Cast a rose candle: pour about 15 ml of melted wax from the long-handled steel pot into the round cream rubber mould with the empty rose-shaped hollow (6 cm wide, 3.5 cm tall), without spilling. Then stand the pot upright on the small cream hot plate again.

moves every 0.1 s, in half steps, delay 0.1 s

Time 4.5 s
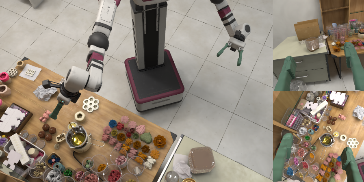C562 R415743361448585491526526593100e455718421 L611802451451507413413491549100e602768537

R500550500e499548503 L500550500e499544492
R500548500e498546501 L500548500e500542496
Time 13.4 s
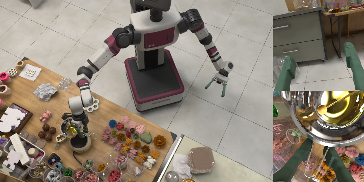C562 R415847368501590457538539584022e416819448 L611892452450507413413491549100e602860537

R480508524477506512500
R480510524477506512500
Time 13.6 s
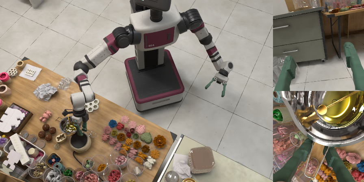C562 R413848371495586449539549578022e410818456 L611892452450507413413491549100e602860537

R481512526477506512500
R481514526477504512500
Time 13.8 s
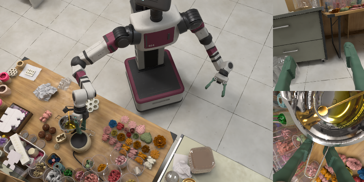C562 R411849374490581442538557573022e405817464 L611892452450507413413491549100e602860537

R481516526479504512500
R483516525483504510500
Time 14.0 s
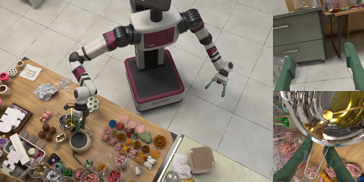C562 R408851376486575435536565567022e402815471 L611892452450507413413491549100e602860537

R486516522484502509500
R489512516490502507500
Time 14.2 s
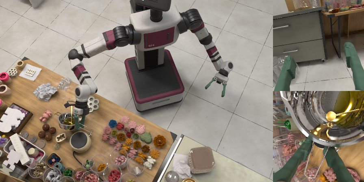C562 R407852379483570430535571562022e400815476 L611892452450507413413491549100e602860537

R492510512494502505500
hold
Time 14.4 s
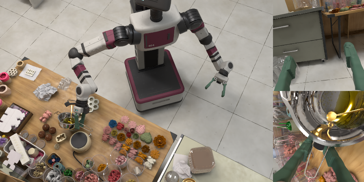C562 R406854381481567428534573559022e400816479 L611892452450507413413491549100e602860537

R499500503
hold
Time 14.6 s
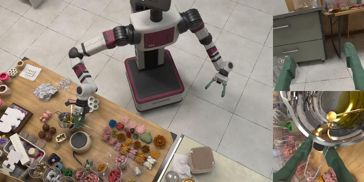C562 R405854381480566427534574558022e400817481 L611892452450507413413491549100e602860537

hold
hold
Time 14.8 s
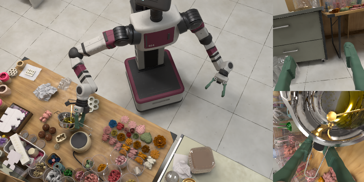C562 R405854381480566427534574558022e400817481 L611892452450507413413491549100e602860537

hold
hold
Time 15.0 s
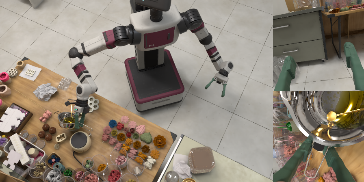C562 R405854381480566427534574558022e400817481 L611892452450507413413491549100e602860537

hold
hold
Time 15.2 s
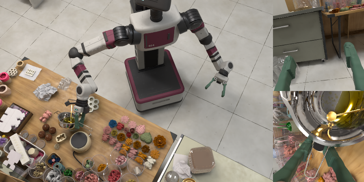C562 R405854381480566427534574558022e400817481 L611892452450507413413491549100e602860537

R496504506497500503500
R495510513494500505500
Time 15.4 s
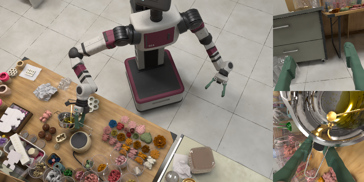C562 R405854381480566427533574558022e400817481 L611892452450507413413491549100e602860537

R511512515490500507500
R525510513485498511500
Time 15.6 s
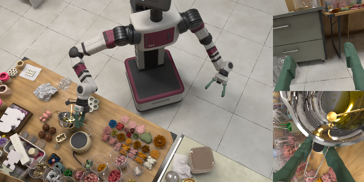C562 R405856383479563425532577556022e400818483 L611892452450507413413491549100e602860537

R528506509483500512500
R524504509483500510500
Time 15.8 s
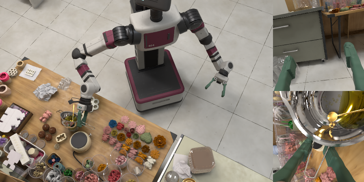C562 R408857384477557421528581551022e402825485 L611892452450507413413491549100e602860537

R514502507484500509500
R509502505486500508500
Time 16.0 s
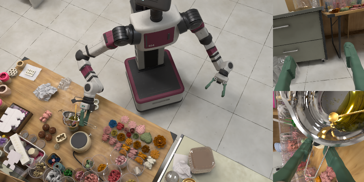C562 R411857385475551418525585545022e405832488 L611892452450507413413491549100e602860537

R503502503490500507500
R502502504494500505500
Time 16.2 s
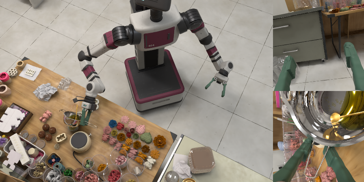C562 R411857386473546415523588541022e408836490 L611892452450507413413491549100e602860537

R502500504495500504500
R501500502495500502500
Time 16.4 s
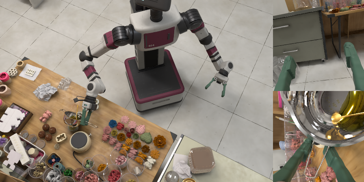C562 R411858386472544414522590539022e409838491 L611892452450507413413491549100e602860537

R500500500495500502500
R501500502
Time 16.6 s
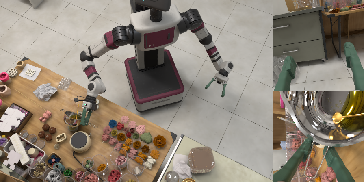C562 R411858386472542414521590537022e410839492 L611892452450507413413491549100e602860537

R501498502497500503500
R503498501
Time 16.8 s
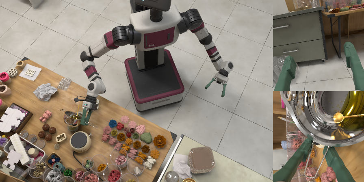C562 R411858386472541413520591536022e410840492 L611892452450507413413491549100e602860537

R503500501496500502500
hold
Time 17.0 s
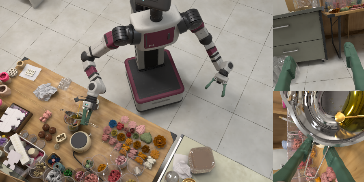C562 R412858386472540413520592535022e411841493 L611892452450507413413491549100e602860537

R501500502497500503500
R499498503
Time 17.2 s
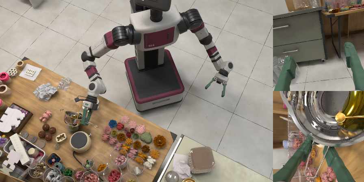C562 R412858386471538412519592534022e411842493 L611892452450507413413491549100e602860537

R499498503498500501500
R501496502496498502500
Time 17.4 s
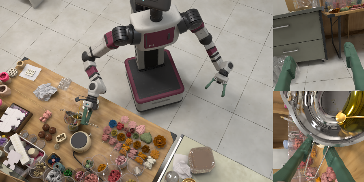C562 R412858387471537412519593533022e412842493 L611892452450507413413491549100e602860537

R501498502497500503500
R501498502497500503500
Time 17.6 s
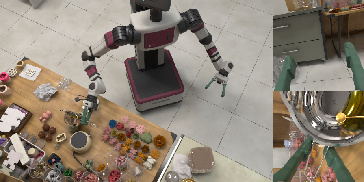C562 R412857387471536411518593532022e412842494 L611892452450507413413491549100e602860537

hold
R501498502496500502500
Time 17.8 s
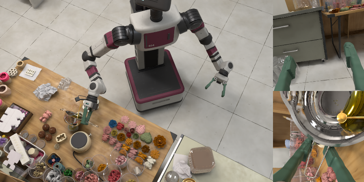C562 R412857387471535411517594531022e412843494 L611892452450507413413491549100e602860537

hold
R501498502497500503500
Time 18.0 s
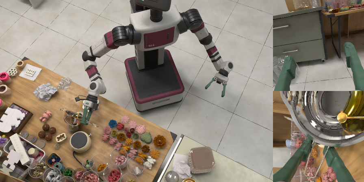C562 R412857387471533410517594529022e412843495 L611892452450507413413491549100e602860537

hold
R501498502496500502500
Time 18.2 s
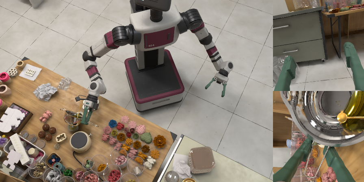C562 R412857387470532410516595529022e413843495 L611892452450507413413491549100e602860537

hold
R501498502499500503500
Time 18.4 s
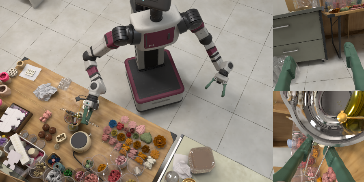C562 R412857387470531410516595527022e413844495 L611892452450507413413491549100e602860537

R501498502499500503500
hold
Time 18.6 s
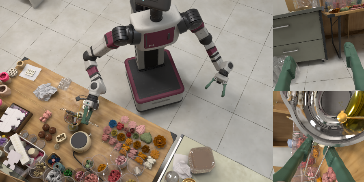C562 R412857387470530410515595527022e413844496 L611892452450507413413491549100e602860537

hold
hold
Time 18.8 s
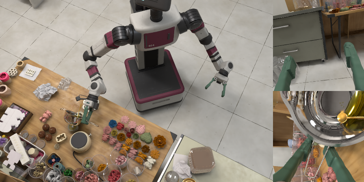C562 R412857388470530409515595527022e413844496 L611892452450507413413491549100e602860537

hold
hold
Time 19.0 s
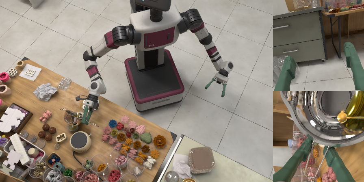C562 R412857388470530409515595527022e413844496 L611892452450507413413491549100e602860537

R499500498504500498500
R498502496507500497500
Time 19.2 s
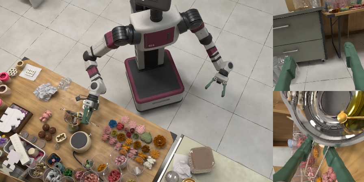C562 R412857388470531410515595527022e413844496 L611892452450507413413491549100e602860537

R498502495512500492500
R497502493517500490500
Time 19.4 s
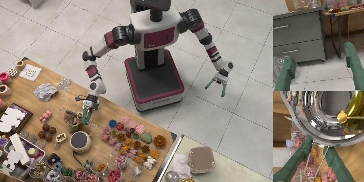C562 R412857387471534411517594530022e413843495 L611892452450507413413491549100e602860537

R494500492519500489500
R492498492521500488500
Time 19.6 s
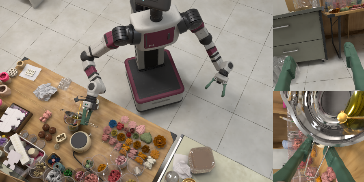C562 R411858386472542413521591537022e410840493 L611892452450507413413491549100e602860537

R488496492523500488500
R482494493524500489500
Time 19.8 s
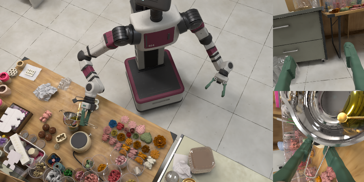C562 R410857385475550417525586544022e407836490 L611892452450507413413491549100e602860537

R475492494520500491500
R473490493517500490500
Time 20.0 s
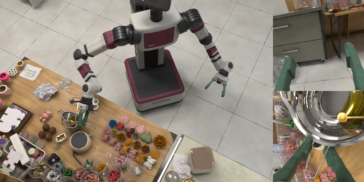C562 R408857384477558422529581551022e403828486 L611892452450507413413491549100e602860537

R484488489512500492500
R500486489507500497500
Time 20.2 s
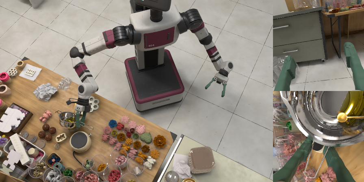C562 R405856383480563425532576556022e400820484 L611892452450507413413491549100e602860537

R506490493504500500500
hold
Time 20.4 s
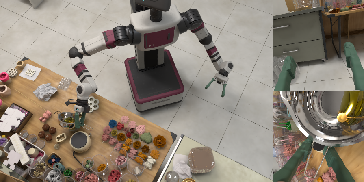C562 R406855382480565427532575558022e400817482 L611892452450507413413491549100e602860537

hold
hold
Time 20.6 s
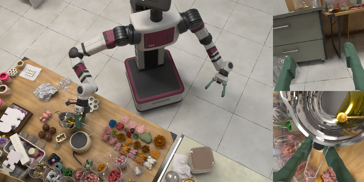C562 R406854382480565427532575558022e400817481 L611892452450507413413491549100e602860537

hold
hold
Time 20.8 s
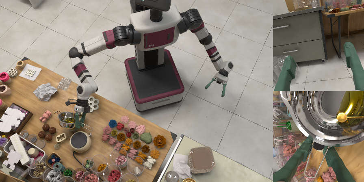C562 R406854382480565427532575558022e400817481 L611892452450507413413491549100e602860537

hold
hold
